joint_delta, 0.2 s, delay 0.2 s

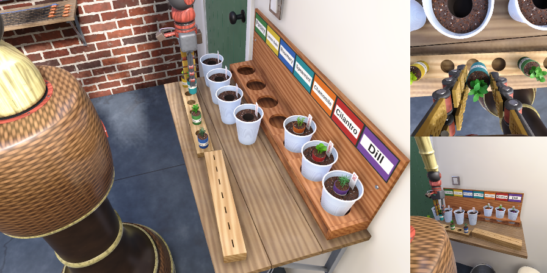R joints -8 23 38 95 0 23 26, 539 70 139, 1 0 -100, -31 -95 0, 32. Torso joints 419. Base. Camera 169 -741 722, 32 64 -70, 86 -50 -6

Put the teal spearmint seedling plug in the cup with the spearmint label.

R588473470497500561407499 B500500500
